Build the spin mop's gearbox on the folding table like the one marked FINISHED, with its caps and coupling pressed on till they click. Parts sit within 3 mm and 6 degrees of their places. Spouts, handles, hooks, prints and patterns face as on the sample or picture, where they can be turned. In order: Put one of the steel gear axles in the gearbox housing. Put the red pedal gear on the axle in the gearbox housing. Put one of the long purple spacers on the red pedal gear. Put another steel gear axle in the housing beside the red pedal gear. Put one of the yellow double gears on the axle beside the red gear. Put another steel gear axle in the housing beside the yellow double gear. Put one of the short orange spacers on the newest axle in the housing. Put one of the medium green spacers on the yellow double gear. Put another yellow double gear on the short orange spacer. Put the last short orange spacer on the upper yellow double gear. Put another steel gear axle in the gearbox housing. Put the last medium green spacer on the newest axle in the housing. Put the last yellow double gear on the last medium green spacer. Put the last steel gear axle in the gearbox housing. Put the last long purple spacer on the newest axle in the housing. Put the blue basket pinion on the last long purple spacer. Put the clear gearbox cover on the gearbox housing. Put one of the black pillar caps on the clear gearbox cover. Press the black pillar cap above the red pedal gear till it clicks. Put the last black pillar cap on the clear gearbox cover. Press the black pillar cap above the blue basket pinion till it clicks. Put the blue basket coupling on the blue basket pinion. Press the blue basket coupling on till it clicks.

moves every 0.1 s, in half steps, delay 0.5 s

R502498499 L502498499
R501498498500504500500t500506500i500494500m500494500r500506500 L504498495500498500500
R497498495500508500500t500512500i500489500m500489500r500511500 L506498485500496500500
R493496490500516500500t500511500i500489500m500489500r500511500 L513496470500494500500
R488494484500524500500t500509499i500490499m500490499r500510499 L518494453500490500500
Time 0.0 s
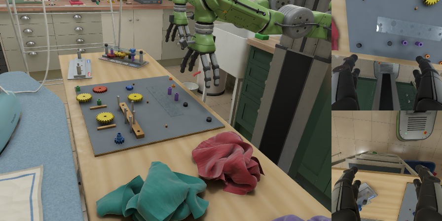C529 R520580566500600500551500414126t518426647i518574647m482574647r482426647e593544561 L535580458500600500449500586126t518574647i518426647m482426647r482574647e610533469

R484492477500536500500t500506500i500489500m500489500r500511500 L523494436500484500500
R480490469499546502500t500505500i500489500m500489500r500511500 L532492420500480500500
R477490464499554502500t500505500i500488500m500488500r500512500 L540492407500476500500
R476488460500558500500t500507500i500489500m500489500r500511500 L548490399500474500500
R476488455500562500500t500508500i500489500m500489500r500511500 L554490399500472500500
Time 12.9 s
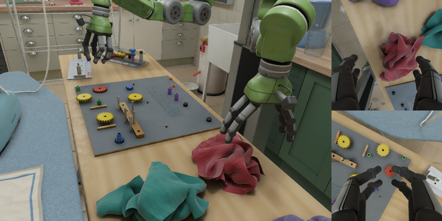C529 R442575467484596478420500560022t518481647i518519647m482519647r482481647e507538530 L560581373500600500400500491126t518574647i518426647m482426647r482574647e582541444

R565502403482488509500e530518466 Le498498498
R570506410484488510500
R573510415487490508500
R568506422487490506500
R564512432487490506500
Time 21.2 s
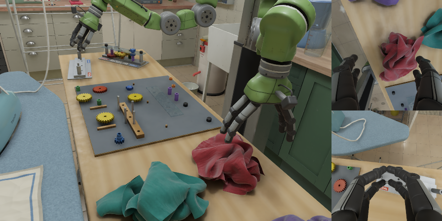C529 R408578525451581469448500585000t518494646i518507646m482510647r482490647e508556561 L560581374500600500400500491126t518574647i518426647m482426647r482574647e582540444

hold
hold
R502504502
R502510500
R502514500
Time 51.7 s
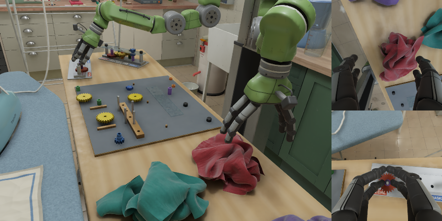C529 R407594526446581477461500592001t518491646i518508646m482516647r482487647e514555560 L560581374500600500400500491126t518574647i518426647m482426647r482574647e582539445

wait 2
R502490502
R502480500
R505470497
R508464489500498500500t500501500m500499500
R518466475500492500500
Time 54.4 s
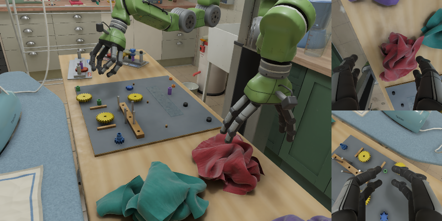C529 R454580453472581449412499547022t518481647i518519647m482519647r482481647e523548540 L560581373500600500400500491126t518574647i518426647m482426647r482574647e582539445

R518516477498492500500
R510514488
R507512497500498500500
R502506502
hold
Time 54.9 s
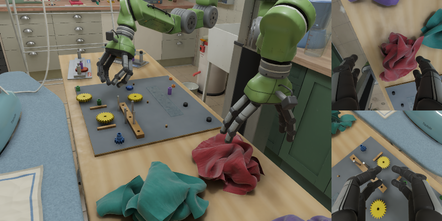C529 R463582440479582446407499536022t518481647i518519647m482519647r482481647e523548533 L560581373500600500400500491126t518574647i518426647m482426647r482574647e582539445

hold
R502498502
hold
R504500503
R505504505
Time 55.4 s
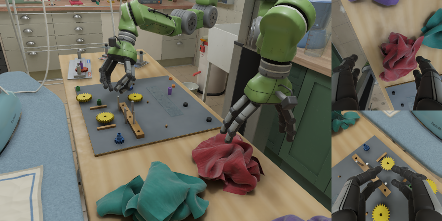C529 R464585438480581446406499533022t518481647i518519647m482519647r482481647e523548532 L560581373500600500400500491126t518574647i518426647m482426647r482574647e582539445

R505510505
R505512505
R505516505
R503520505
R504522503
R502520502
R502514502
R499506504498500500500
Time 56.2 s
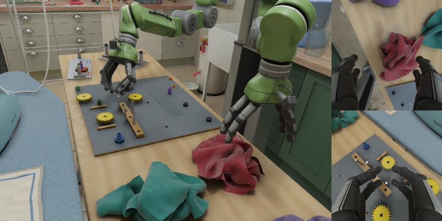C529 R465587438480582446406499533022t518481647i518519647m482519647r482481647e524550533 L560581374500600500400500491126t518574647i518426647m482426647r482574647e582539445

R501502504
hold
hold
Rt500503500i500497500m500497500r500503500
Rt500505500i500495500m500495500r500505500
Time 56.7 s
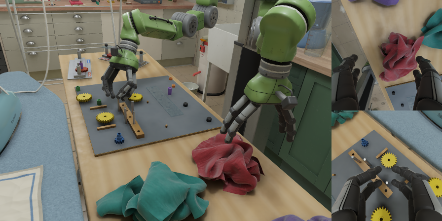C529 R465593438480581445406499533022t518481647i518519647m482519647r482481647e524552534 L560581373500600500400500491126t518574647i518426647m482426647r482574647e582539445

Rt500505500i500495500m500495500
Rt500505500i500495500m500495500r500505500
Rt500505500i500495500m500495500r500505500
Rt500505500i500495500m500495500r500505500
Rt500505500i500495500m500494500r500505500
Rt500505500i500495500m500497500r500502500
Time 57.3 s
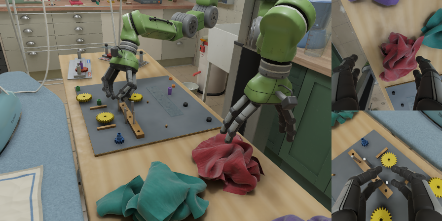C529 R465593439480581445406500533015t518485647i518516647m482515647r482484647e524552534 L560581373500600500400500491126t518574647i518426647m482426647r482574647e582539445

Rt500504500i500495500m500499499r500500499
Rt500502498i500496498m500494497r500506497
Rt500506496i500491495m500488494r500512495
Rt500502498i500496497m500493497r500507498
hold
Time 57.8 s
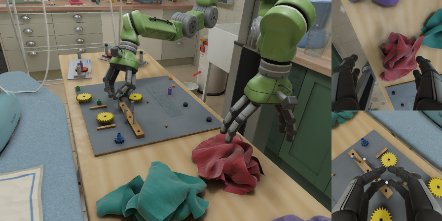C529 R465593439480581445406500533000t518493647i518508647m482510648r482489647e524552534 L560581374500600500400500491126t518574647i518426647m482426647r482574647e582539445

hold
hold
hold
R502490502e496484497
R499482504e496480497
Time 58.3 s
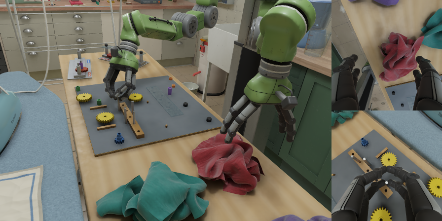C529 R465593439480581445406500533000t518494646i518507646m482509647r482489647e524552534 L560581373500600500400500491126t518574647i518426647m482426647r482574647e582539445

R496470510500502500500e496484499
R491468519500506500500
R478464533500514500500
R467468549500522500500
R459472566500528500500
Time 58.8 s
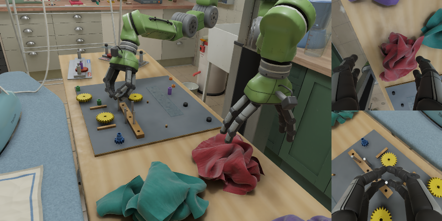C529 R465592438480581445406500533000t518494646i518507646m482509647r482489647e524550534 L560581374500600500400500491126t518574647i518426647m482426647r482574647e582538445

R451474577500534500500
R443476586500538500500
R441478589500538500500
R441480589502540500500
R441484589502540500500
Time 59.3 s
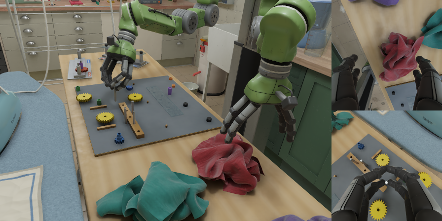C529 R458583448473581448412500547000t518494646i518507646m482509647r482489647e525549538 L560581373500600500400500491126t518574647i518426647m482426647r482574647e582538445

R440486591500540500500
R440486593500540500500
R440486591502540500500
R440484591502540500500
R440486591500542502500
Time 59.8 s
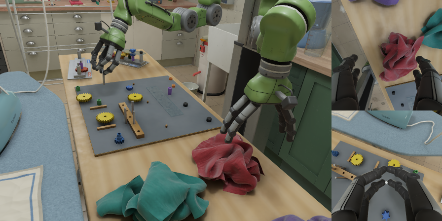C529 R442578471457581461433500574000t518494646i518507646m482509647r482489647e524548545 L560581374500600500400500491126t518574647i518426647m482426647r482574647e582538445

R440486591500542502500
R440488591502540500500
R442488590502540500500
R442492590500540500500
R445492588500538500500
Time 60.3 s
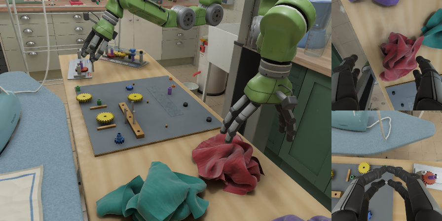C529 R428575492447581476459500591000t518494646i518507646m482509647r482489647e521546550 L560581374500600500400500491126t518574647i518426647m482426647r482574647e582538445

R448496583500536500500
R453500573502532502500
R461506562502528502500
R469510554500522500500
R477520539500516500500
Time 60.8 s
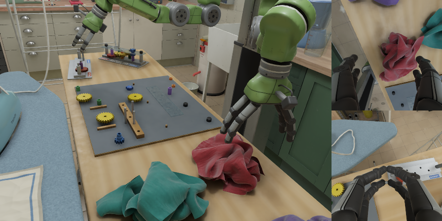C529 R412573516442582497495500600000t518494646i518507646m482509647r482489647e513543552 L560581373500600500400500491126t518574647i518426647m482426647r482574647e582538445

R488530524500510502500
R496542512
R499548504500502500500
R502548502
R502540502
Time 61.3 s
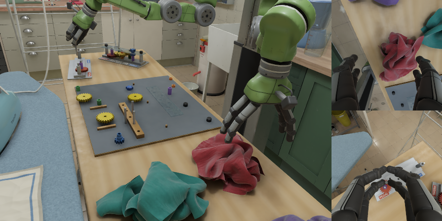C529 R400575533444582512521500598000t518494646i518507646m482509647r482489647e506541553 L560581374500600500400500491126t518574647i518426647m482426647r482574647e582538445

R502528500
R502516500
R502506502
hold
R502498502
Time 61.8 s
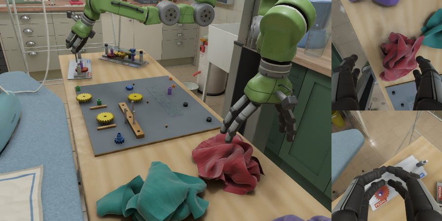C529 R399586535444582514523500597000t518494646i518507646m482509647r482489647e506545554 L560581374500600500400500491126t518574647i518426647m482426647r482574647e582538445

hold
hold
hold
R502502502
R502504502
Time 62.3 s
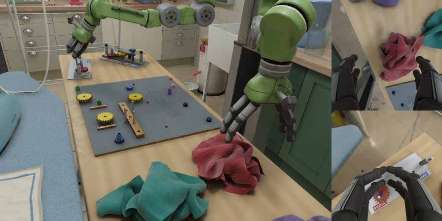C529 R399589535444582513523500597000t518494646i518507646m482509647r482489647e507546554 L560581374500600500400500491126t518574647i518426647m482426647r482574647e582538445

R502504502
R502504502
R502506502
R502506502
Rm500494498
R502504502
hold
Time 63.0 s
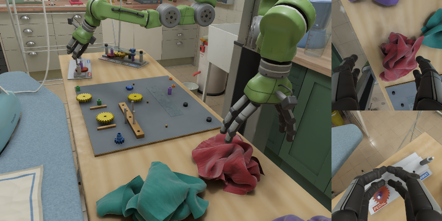C529 R399590535444582514523500597000t518494646i518507646m482509647r482489647e507546554 L560581374500600500400500491126t518574647i518426647m482426647r482574647e582538445

hold
R502496502
R502490502
R502490502
R502492502500500502500
hold
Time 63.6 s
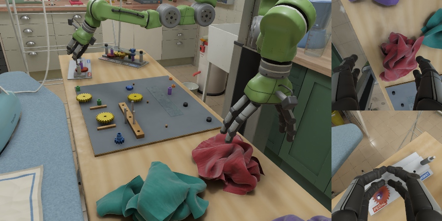C529 R399591535444581513523500597000t518494646i518507646m482509646r482489647e507546554 L560581374500600500400500491126t518574647i518426647m482426647r482574647e582538445

hold
hold
hold
hold
hold
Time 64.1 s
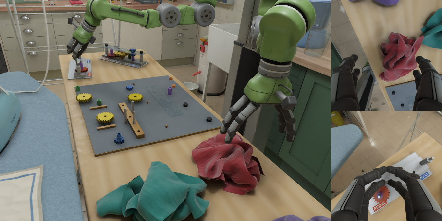C529 R399589535443581513523500597000t518494646i518507646m482509647r482489647e507546554 L560581374500600500400500491126t518574647i518426647m482426647r482574647e582538445

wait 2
R502500502
R502502502
R502504502
R502504502
R502506502
R502506502
R502504502
hold
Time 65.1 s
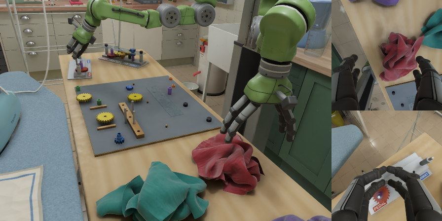C529 R399590535443581513523500597000t518494646i518507646m482509647r482489647e507546554 L560581374500600500400500491126t518574647i518426647m482426647r482574647e582538445

hold
hold
R502504502i500497499
R502508502
R502508502
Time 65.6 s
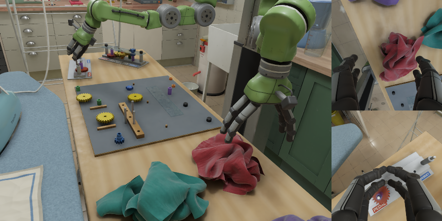C529 R399591535443581513523500597000t518494646i518507646m482509647r482489647e507547554 L560581374500600500400500491126t518574647i518426647m482426647r482574647e582538445

R502506502
R502504502t500499499i500500499m500497498r500503498
Rt500493500i500506500m500503499r500498499
Rt500490501i500510501m500508500r500494500
Rt500491501m500508500r500494500
hold
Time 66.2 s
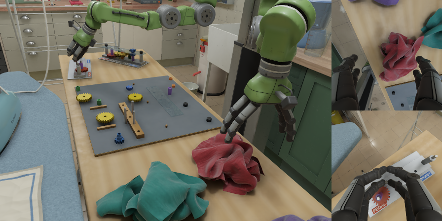C529 R399593535443581514523500597000t518494646i518507646m482509647r482489647e507548554 L560581374500600500400500491126t518574647i518426647m482426647r482574647e582538445

hold
Rm500501500
hold
hold
hold
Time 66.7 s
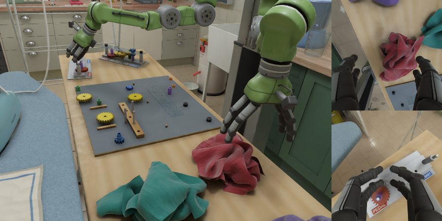C529 R399593535443581513523500597017t518483646i518516647m482517646r482483646e507548554 L560581374500600500400500491126t518574647i518426647m482426647r482574647e582538445

R502490502
R502478502
R502466500
R503460496500498500500t500497500i500503500m500503500r500497500
R510462479500492498500t500491500i500509500m500508500r500491500e499490492
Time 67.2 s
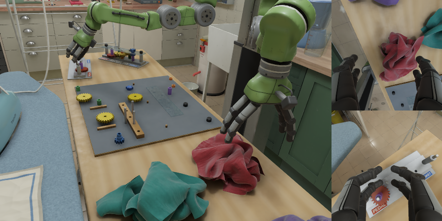C529 R399593535443581514523500597018t518483646i518517647m482518646r482483646e507548554 L560581374500600500400500491126t518574647i518426647m482426647r482574647e582538445

R517470460500488498500t500486500i500514500m500513500r500486500e502494488
R525480437499482496500t500484500i500517500m500517500r500483500e507494481
R532486418499478496500t500484500i500517500m500517500r500483500e508492477
R538494405499474496500m500512500e509494473
R539498397499470496500e507496469
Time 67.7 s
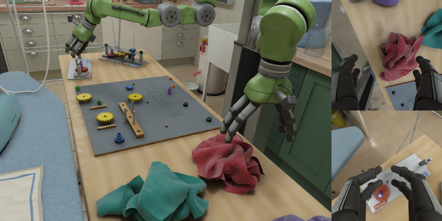C529 R401585532443582512520500598029t518477647i518522647m482522646r482478647e507545553 L560581374500600500400500491126t518574647i518426647m482426647r482574647e582538445

R540502395499470494500
R540506395501470494500
R542508395501470496500
R542510395499470496500
R541510397499470496500
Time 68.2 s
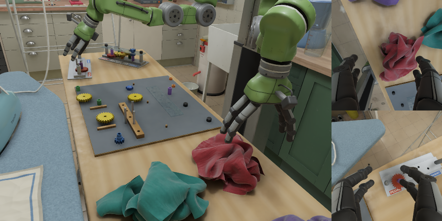C529 R409583508445584499498500600066t518459647i518541647m482541647r482459647e510544547 L560581374500600500400500491126t518574647i518426647m482426647r482574647e582538445

R539510401499470496500
R535514409501472496500
R532516418501476496500
R528518432501480496500
R526520443499482496500
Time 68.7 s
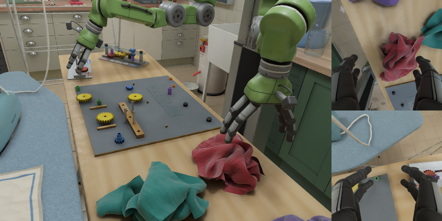C529 R419585482450586487474499597067t518458647i518541647m482541646r482459647e510542538 L560581373500600500400500491126t518574647i518426647m482426647r482574647e582538445

R519522459498486498500
R515522472500490500500
R509518485
R505512493498498500500
hold
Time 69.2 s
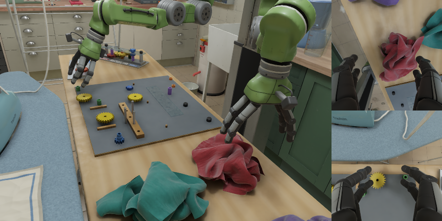C529 R427591460457588478453500588067t518458647i518541647m482541646r482458647e509539529 L560581373500600500400500491126t518574647i518426647m482426647r482574647e582538445

hold
hold
R501506504
R502514502
R502522502
